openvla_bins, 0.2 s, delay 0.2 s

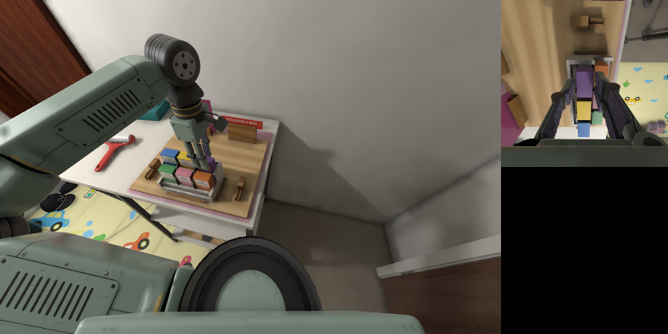R -134 -29 480, 0 63 77, -25 75 -61, 35. Base. Camera 501, 0 -63 -78

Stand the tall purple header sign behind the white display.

123 106 121 128 128 128 52 128 128 128
